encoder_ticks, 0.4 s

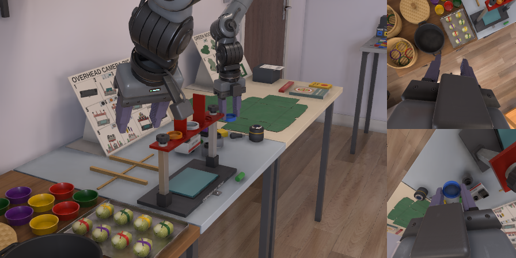R joints 60 60 -116 101 -44 -26 -4, 298 -371 940, -2 -8 -100, 78 63 -6, 43. L joints 77 99 -99 116 -43 14 52, 375 422 1194, 33 -46 -83, -81 -58 0, 50. Torso joints 696. Base. Camera 146 1190 1480, 16 -92 -35, -98 -17 0
2735,2731,730,3198,1550,1753,2007,43,2925,3177,920,3364,1562,2212,2641,50,696,0,0,2048

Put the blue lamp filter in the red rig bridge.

2832,2743,839,3346,1307,1797,2402,38,2926,3178,921,3364,1561,2212,2641,50,696,0,0,2048
